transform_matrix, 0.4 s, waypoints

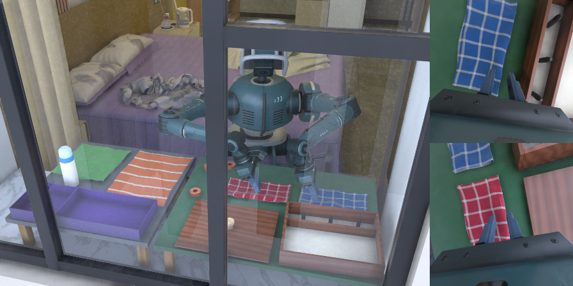R 500 -54 60, 8 42 -90, 97 -24 -2, 25. L 552 153 58, 7 37 -93, 97 -25 -2, 28. Base. Camera 1857 -214 1053, -86 0 -51, 1 100 -1
right matrix: 0.224 0.971 0.084 0.500 0.875 -0.238 0.422 -0.054 0.430 -0.021 -0.903 0.060; gripper: 0.025
left matrix: 0.243 0.967 0.074 0.552 0.893 -0.253 0.372 0.153 0.378 -0.025 -0.925 0.058; gripper: 0.028
base: 0.000 0.000 0.000

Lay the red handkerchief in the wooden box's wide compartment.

right matrix: 0.229 0.971 0.072 0.479 0.874 -0.237 0.425 -0.142 0.429 -0.034 -0.902 0.050; gripper: 0.028
left matrix: 0.250 0.967 0.056 0.531 0.893 -0.252 0.372 0.067 0.374 -0.042 -0.927 0.050
